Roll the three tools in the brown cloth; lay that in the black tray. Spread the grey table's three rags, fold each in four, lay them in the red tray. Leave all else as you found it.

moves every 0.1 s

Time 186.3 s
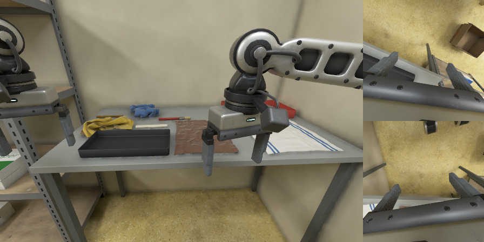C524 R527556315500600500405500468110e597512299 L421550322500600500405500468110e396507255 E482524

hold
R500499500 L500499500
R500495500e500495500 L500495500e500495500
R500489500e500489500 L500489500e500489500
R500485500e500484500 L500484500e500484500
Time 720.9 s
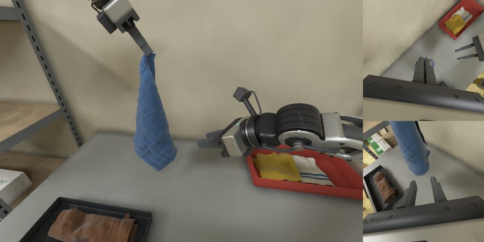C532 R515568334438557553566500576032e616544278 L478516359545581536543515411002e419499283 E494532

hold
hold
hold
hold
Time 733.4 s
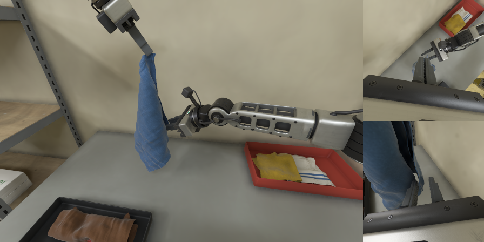C532 R487578368427550547542479588025e586543303 L478516359545581536543515411002e419499283 E494532

hold
hold
hold
hold
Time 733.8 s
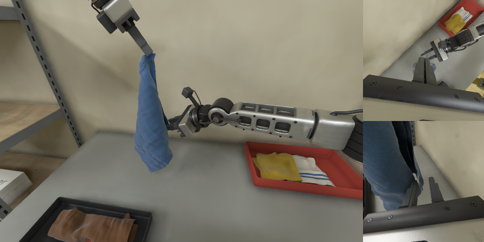C532 R487578368427550547542479588025e586543303 L478516359545581536543515411002e419499283 E494532

hold
hold
hold
R500500500500500500496
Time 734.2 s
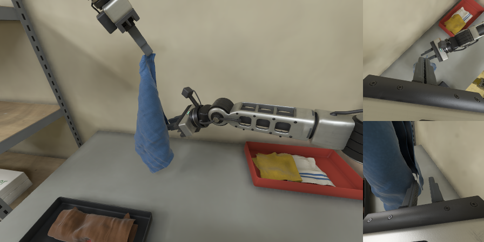C532 R487578368427550547542479588023e586543303 L478516359545581536543515411002e419499283 E494532

hold
R499500501500500500495
R498501501
R498501501500500500496
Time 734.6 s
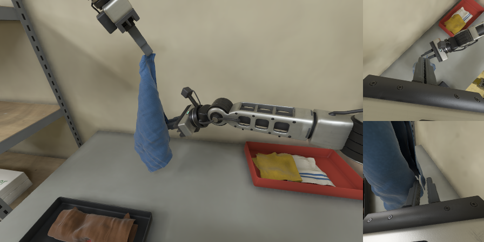C532 R486578369427550547542479588012e586543303 L478516359545581536543515411002e419499283 E494532

R499501501
R499500501
hold
hold
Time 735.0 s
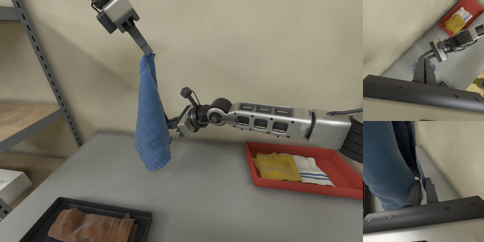C532 R486578369427550547542479588012e585543303 L478516359545581536543515411002e419499283 E494532

R500500500500500500497
hold
R499501500
R499501501
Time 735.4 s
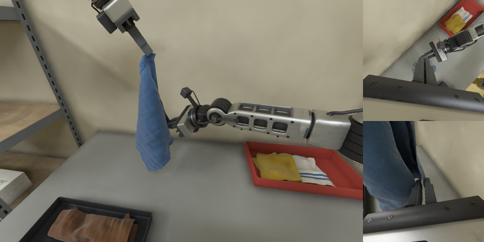C532 R485578369427550547542479588008e585543303 L478516359545581536543515411002e419499283 E494532

R499501501500500500497
hold
R500500500500500500504
R500500500500500500495
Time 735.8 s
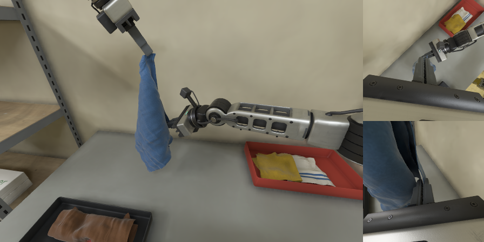C532 R485579369427550547542479588003e585543303 L478516359545581536543515411002e419499283 E494532

hold
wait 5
R500499500
hold
hold
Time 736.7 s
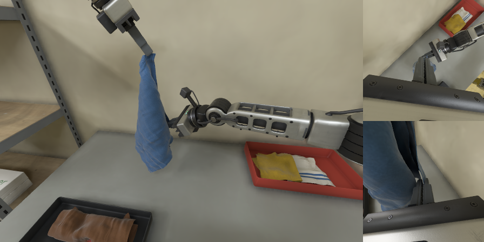C532 R485578369427550547542479588002e585543303 L478516359545581536543515411002e419499283 E494532

hold
hold
hold
hold
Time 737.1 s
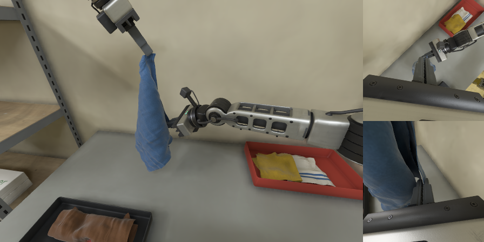C532 R485578369427550547542479588002e585543303 L478516359545581536543515411002e419499283 E494532

R506499499500500499500 L501502501500501500500
R513497499500499498500 L501503501501502500500
R518496499500499497500 L502504502502503499500
R519496498500499496500 L502504502502503499500
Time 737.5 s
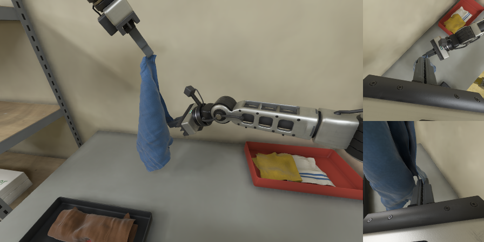C532 R490577369428552546541478589002e588542302 L479517360547581536541517410002e418500283 E494532

R521495498500499496500 L502505503502504499500
R523495498500498496500 L502505503502504499500
R525494498500498495500e513492493 L502505503502505499500
R525494498499498495500e515491491 L503505503503505499500
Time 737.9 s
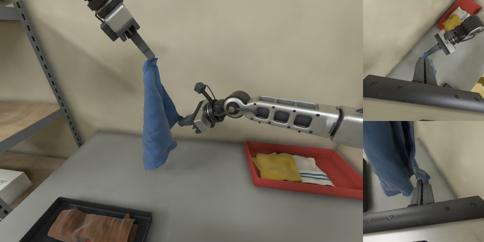C532 R500576368431556545538476589002e594540299 L480519361550579536536519408002e418503284 E494532

R526494498499498495500 L503507503503505499500
R527495498499498495500 L503508504503505500500
R527493498500498495500 L503506504503505500500
R527493498500498495500 L504506504503505499500
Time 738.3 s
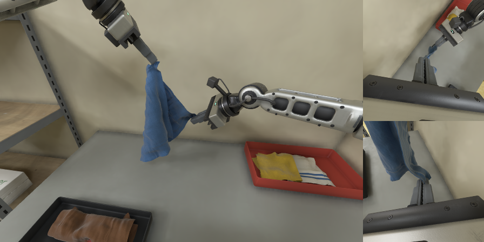C532 R511572367434562542533474591002e600537295 L481522363553577535529523407002e417505285 E494532

R526493498499499494500 L504507504503505499500
R525493499499499494500 L503507504503505499500
R524492499500499495500 L503507504503504500500
R523492499500500495500 L504507504504504500500
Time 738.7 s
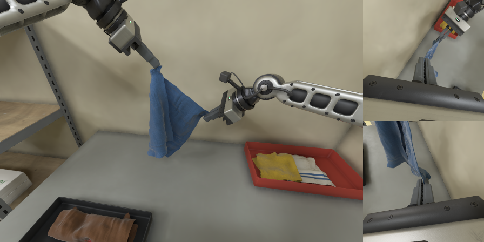C532 R522569367438567541530472591002e605535291 L482525365556575535523527406002e417508287 E494532

R521492498499500495500 L505508504504504500500
R520491499499500494500 L504509504503504501500
R521490499500500493500 L505509504503505501500
R521488499500501493500 L507509505504505501500
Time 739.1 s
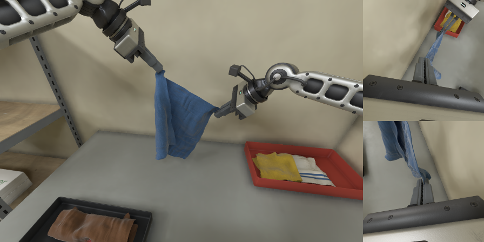C532 R531565366444572541528470591002e607532288 L484528366558574535516532406002e418511288 E494532

R521487499499501493500 L507510506505504500500
R521486500499501493500 L507511506505504500500
R520486499499501493500 L507512505504505501500
R520485499500501492500e502487496 L509512505504505501500
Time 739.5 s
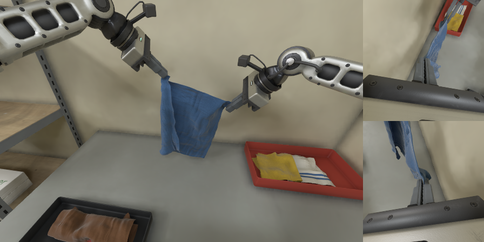C532 R540560366452578541526468591002e609529287 L488533369560572536510538408002e419514290 E494532

R520485499500501492500 L509511506505504501500
R519485499499501492500 L508512506505504501500
R518485500499501492500 L508512506504504501500
R517485500500501493500 L508511506504504501500
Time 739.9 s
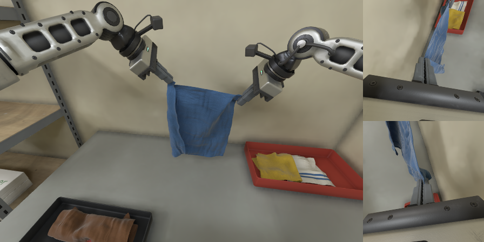C532 R548553366462583541523466591002e609524286 L491538371561570536503544410002e421518292 E494532

R516486500500501493500 L507510505504503501500e504503502
R516487499500501493500 L507509505504503501500
R514489499499501494500 L505509505504503501500
R514490500500501495500 L504509505503502501500
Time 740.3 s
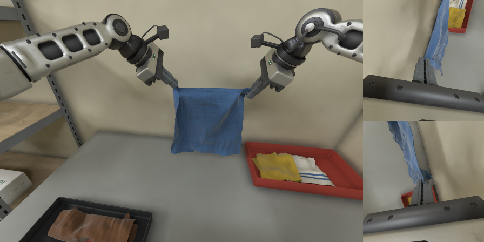C532 R554548365471587541521464591002e608521285 L495542373563569537498549413002e423520293 E494532

R512491500500501496500 L503507504503501501500
R510492499500501496500 L502505503503501501500
R506495500 L500503502
R503499500 L498501502500500501500
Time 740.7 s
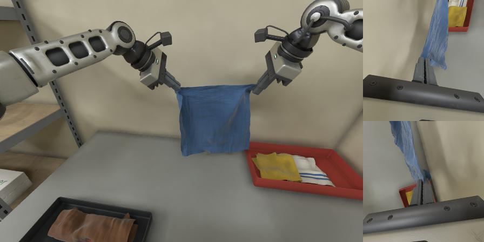C532 R557544365476588541520463591002e608519285 L497544374563568538496552415002e424521294 E494532

hold
hold
hold
hold
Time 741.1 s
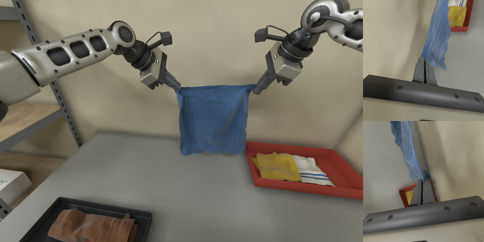C532 R557545365476588541520463591002e608519285 L497544374563568537495552414002e425521294 E494532

hold
hold
hold
hold
